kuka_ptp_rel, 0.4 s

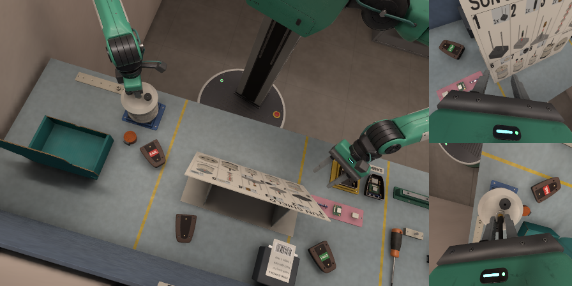R joints 64 50 -72 108 -106 92 -80, 551 -254 178, 0 1 -100, 72 69 1, 20. L joints 16 95 -40 131 -123 38 36, 465 398 202, 54 -19 -82, -32 -95 1, 50. Torso joints 776. Base. Camera 849 134 1030, -32 -9 -94, -54 84 11

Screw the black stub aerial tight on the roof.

R: PTP_REL {A1 2.29, A2 0.45, A3 -2.98, A4 0.15, A5 1.10, A6 -1.38, A7 -45.10}
